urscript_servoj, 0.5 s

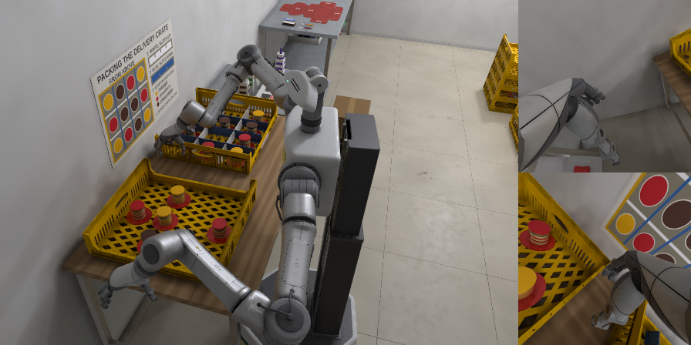R joints 78 76 -101 122 38 -45 81, 627 -282 912, -1 -1 -100, 99 15 -1, 80, tips 11 3 134, 26 99 136, 7 99 136, -11 44 71. L joints -5 80 15 128 63 -77 44, 506 522 1030, 0 0 -100, -99 -17 0, 104, tips 9 10 133, 25 -112 135, 6 -113 135, -11 -113 131. Torso joints 703. Base. Camera 106 1168 2032, 7 -77 -63, -99 -11 2
servoj([1.3662, 1.3269, -1.7708, 2.1242, 0.6611, -0.7905, 1.4215]) # right
rq_move(59) # right
set_thumb([0.011, 0.003, 0.134]) # right
set_index([0.026, 0.099, 0.136]) # right
set_middle([0.007, 0.099, 0.136]) # right
set_ring([-0.011, 0.044, 0.071]) # right
servoj([-0.0949, 1.3917, 0.2671, 2.2258, 1.0915, -1.3405, 0.7594]) # left
rq_move(0) # left
set_thumb([0.009, 0.010, 0.133]) # left
set_index([0.025, -0.112, 0.135]) # left
set_middle([0.006, -0.113, 0.135]) # left
set_ring([-0.011, -0.113, 0.131]) # left
set_torso([0.703])
set_base([0.000, 0.000, 0.0000])

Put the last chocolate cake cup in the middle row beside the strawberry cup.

servoj([1.3776, 1.0880, -1.7508, 2.1091, 0.6171, -0.8290, 1.4093]) # right
rq_move(58) # right
set_index([0.026, 0.098, 0.136]) # right
set_ring([-0.011, 0.044, 0.072]) # right
servoj([-0.0976, 1.3883, 0.2650, 2.2260, 1.0869, -1.3374, 0.7588]) # left
set_torso([0.706])
set_base([0.000, 0.000, 0.0005])
